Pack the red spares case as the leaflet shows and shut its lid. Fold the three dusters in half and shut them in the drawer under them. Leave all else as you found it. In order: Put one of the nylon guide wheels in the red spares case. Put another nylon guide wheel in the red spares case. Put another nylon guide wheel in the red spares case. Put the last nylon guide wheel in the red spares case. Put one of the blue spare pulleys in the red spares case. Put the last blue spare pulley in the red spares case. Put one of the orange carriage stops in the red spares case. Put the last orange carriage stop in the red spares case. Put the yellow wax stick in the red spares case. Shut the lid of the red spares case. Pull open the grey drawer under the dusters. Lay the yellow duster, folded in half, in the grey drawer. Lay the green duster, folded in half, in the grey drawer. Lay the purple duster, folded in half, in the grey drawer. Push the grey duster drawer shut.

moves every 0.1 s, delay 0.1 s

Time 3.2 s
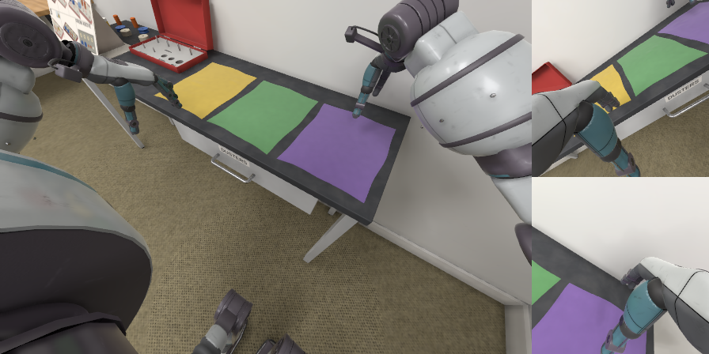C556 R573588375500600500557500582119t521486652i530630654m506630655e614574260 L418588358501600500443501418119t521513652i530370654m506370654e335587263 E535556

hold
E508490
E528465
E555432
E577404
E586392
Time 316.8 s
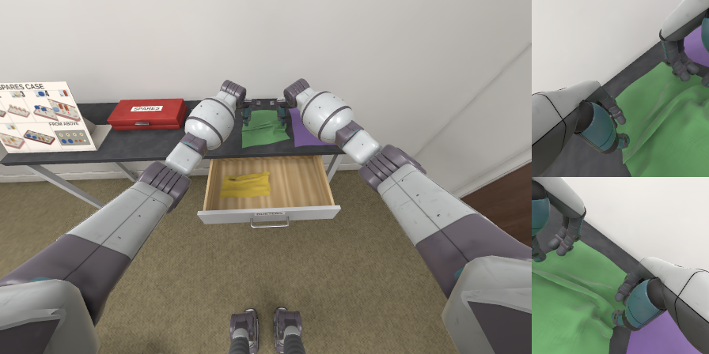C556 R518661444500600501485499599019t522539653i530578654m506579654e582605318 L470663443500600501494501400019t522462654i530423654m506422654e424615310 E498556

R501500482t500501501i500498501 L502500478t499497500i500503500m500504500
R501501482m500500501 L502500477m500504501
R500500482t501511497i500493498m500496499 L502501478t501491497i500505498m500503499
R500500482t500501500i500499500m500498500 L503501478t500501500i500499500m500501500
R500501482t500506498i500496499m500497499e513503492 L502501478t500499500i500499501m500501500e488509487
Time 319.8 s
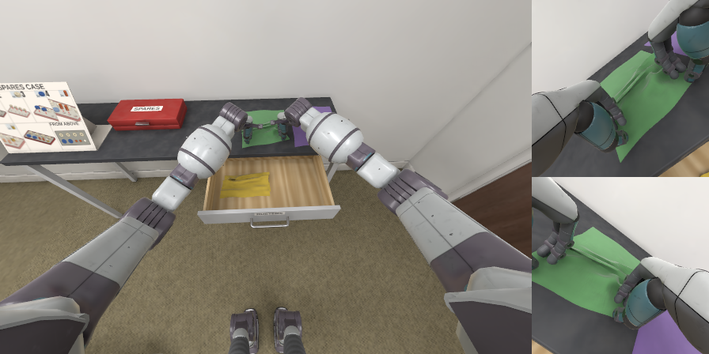C556 R518668423500600501485499599010t521543653i530573654m505575655e595615305 L473669417500600501494501400011t522457653i530424655m506427654e413630292 E498556

R498501485t500499500 L497502492i500505499
R498501486m501497499 L496502492499500500500
R498501486 L496502493i500506498
R498501486m501497499 L497502493
R498501486 L497502493
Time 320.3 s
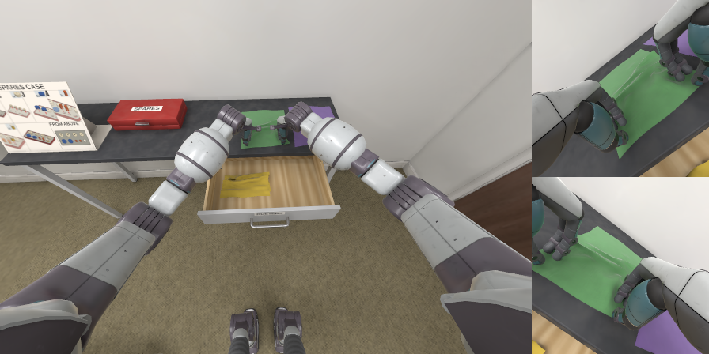C556 R518668415500600501485499599010t521543653i530573654m506574654e599617301 L471669413500600501494501400009t522456653i530427654m506427654e410632289 E498556

R498501486 L497501493i500500501
R498501487m500501500 L497501493t499504501i500498501
R498501488t500498501 L498501494
R499501491 L498502495t499504501i500498500
R499501493t500497501 Lt499505501
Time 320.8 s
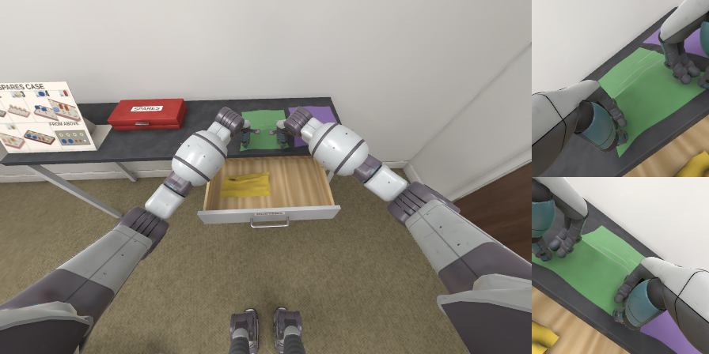C556 R517668409500600501485499599008t521544653i530573654m506573654e601619298 L470669410500600501494501400007t522455653i530428654m506427654e408633286 E498556

R500501496 L499502498
Rt500496501 Li500498500
Lt498506502
Li500498501
Rt499494501i500501500m500501500 Lt498508502i500497501m500498501
R499499500t499490501i500504500m500505500 L499500499t498513501i500495500m500495500
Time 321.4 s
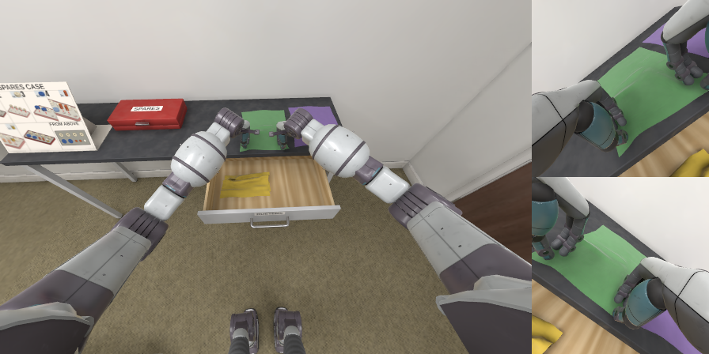C556 R517668407500600501486499599008t522545653i530573654m506573654e602619298 L470669409500600501494501400009t522455653i530426655m506427654e408633286 E498556

R499495500499500500500t499485501i500508500m500508500 L499497500t499518501i500491500m500492500
R500491503t500482500i500510500m500510500 L500493503t499521500i500488500m500490500
R500489508t500485499i500511500m500511500 L500490507t500519499i500489500m500489500
R501490514t501493499i500510500m500510500 L501490511t501506499m500491500
R501490518t500499500 L501490516t501498499
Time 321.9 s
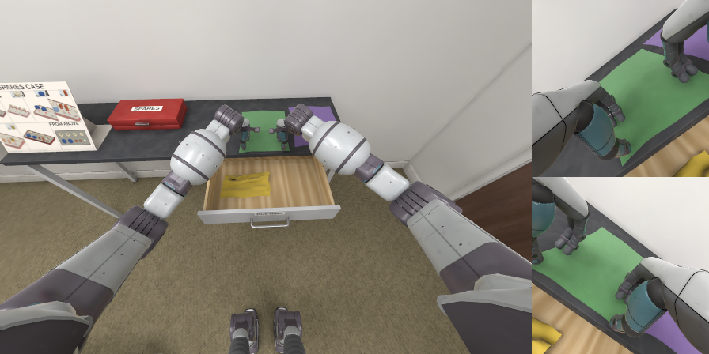C556 R517664409500600500485500599042t521524653i530586654m506586654e600617300 L470666411500600501494501400047t520480653i530412655m506414654e409631289 E498556

R501492522t500502500 L501491520t501494500
R500497523 L502496521
R499500523 L502500521
R500500523t500501500 L502500521t500499500
R500500523e488491513 L502500521t500499500
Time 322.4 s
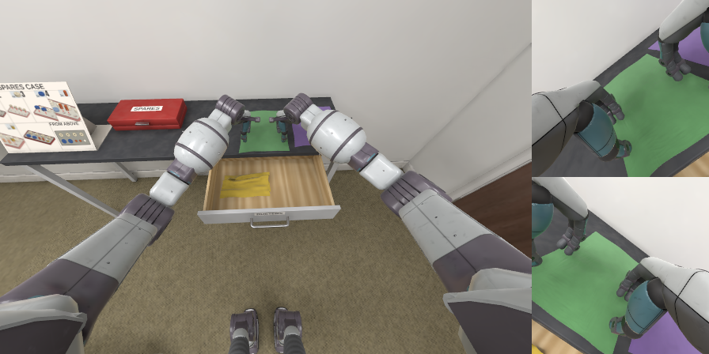C556 R517662421500600499485501599045t521525653i530590654m506591654e594613307 L470663421500600500494500400045t521475653i530410655m506410654e415626297 E498556

R500500524 L502500521
R501501524 L501500522
R500501523 L502502521
R500503522 L501504521
R499506521 L500507519
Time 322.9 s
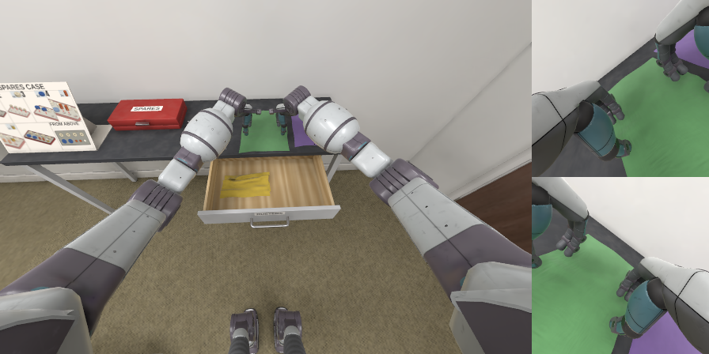C556 R517662434500600499485501599045t521526653i530590654m506591654e586609314 L471664433500600500494500400044t521474653i530410655m506410654e421620305 E498556

R500510517 L500509516
R500510514 L499510512
R500509508 L500509507
R500509502 L501508502
R500506500 L500506499
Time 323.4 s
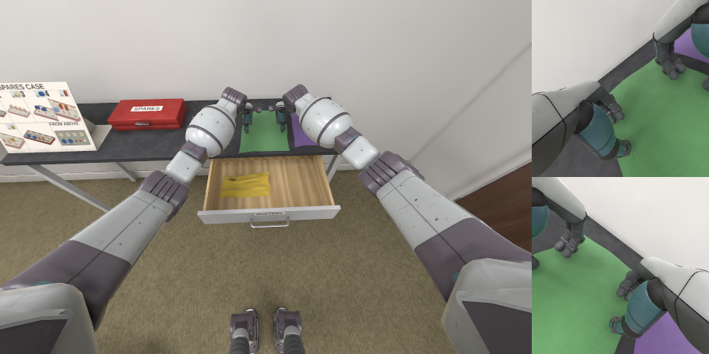C556 R517667441500600499485500599045t521526653i530590654m506591654e580608316 L471669440500600500494500400044t521474653i530410655m506410654e426618308 E498556

R500503500
hold
hold
hold
R500501500 L500502501
R500503500 L500503501
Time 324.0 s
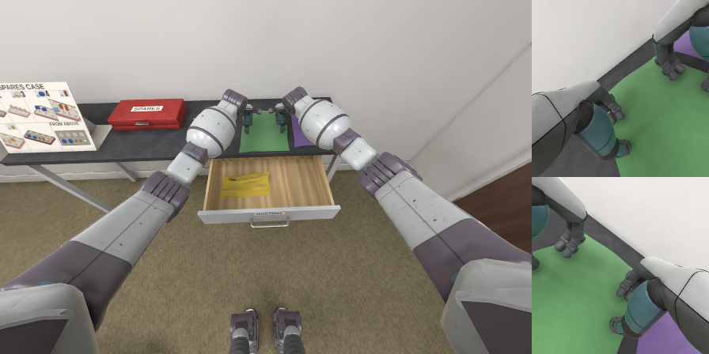C556 R517668442500600500486500599045t521526653i530590654m506591654e580608317 L471669440500600501494501400044t522474653i530410655m506410654e426618308 E498556

R500504500
R500505500 L500504500
R500506500 Li500499500
Rt500501500 L500505500
Rt501506499i500497500m500499500 Lt500501500
Rt501510499i500494500m500498500
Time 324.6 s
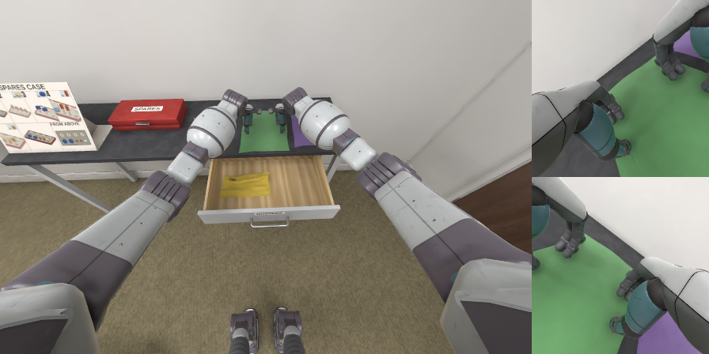C556 R517668442500600500486500599044t521526653i530591654m506591654e579609317 L471670440500600501494501400043t521474653i530410654m506410654e426618308 E498556

Rt501511498i500493499m500497499
Rt500507499m500497500
Rt500501500i500495499
Rt500498501i500496500
Rt500497501i500497500 Lt500502501
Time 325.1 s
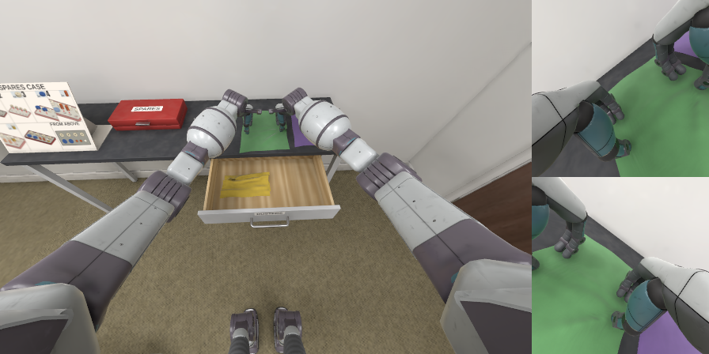C556 R517668442499600501486499599034t522534652i529589654m506587654e579609317 L471670440500600500494500400043t521474653i530410654m506410654e426618308 E498556

hold
Rt500497501
L499505501500500500500
R500504499499500499500t500496501i501498500 L499504501
R500504499500500499500 Li500500501
hold
Ri500498500 L500503500t500502500
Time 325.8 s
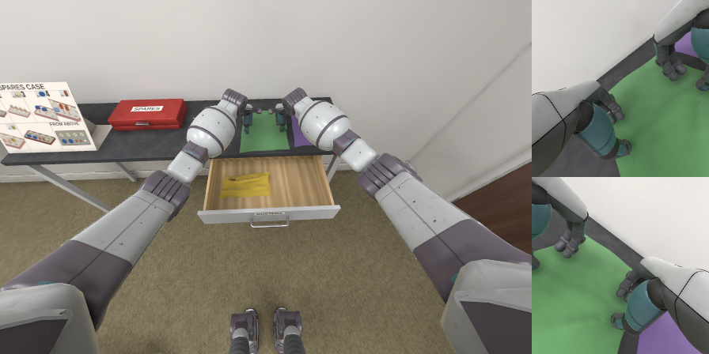C556 R517668442500600502486498599033t522534652i530588654m506587654e580609316 L471669440500600500494500400044t521474654i530411655m506410654e426618308 E498556

hold
hold
Rt500499500i500498500m500499500 Lt500498500i500505499m500502500
Rt500503499i500495499m500498500 Lt500495500i500507499m500505500
Rt500508498i500492498m500496499
Rt501510498i500490498m500496499 L500504500t500494500m500505500
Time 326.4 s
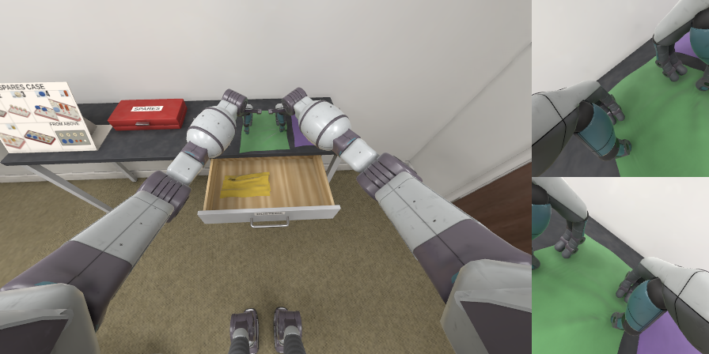C556 R517668442500600501486499599031t522535652i530586654m506586654e580609316 L471669440500600500494500400038t521473654i530416654m506413654e426618308 E498556

R501503501t501510498 L500504501t500494499m500504500
Rt501507499i500496500m500497500 Lt500497499m500499500
R500503501t500505499i500497500m500497500 Lt501491498i500504499m500501499
Ri500497500m500497500 Lt501486497i500507498m500502499
R500504500t500501500m500497500 Lt501484497i500508498m500504499
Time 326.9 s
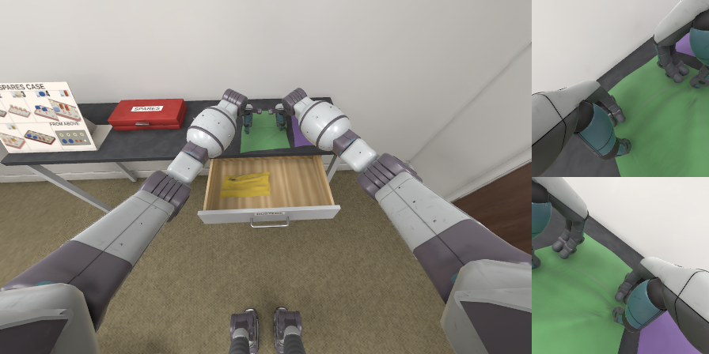C556 R517669442500600502486499599013t523546650i530577653m506581653e580609316 L471670440500600500494500400031t522469653i530419654m506416654e426618308 E498556

Rt499497501i499500500m500498500
Rt499495502i500501501m500500501 L500503500t500493499i500503500m500503500
Rt499494502i500502501 L500503500i500502500
Ri500503501 L500504500t500499500m500503500
Lt500501501i500500501m500503500
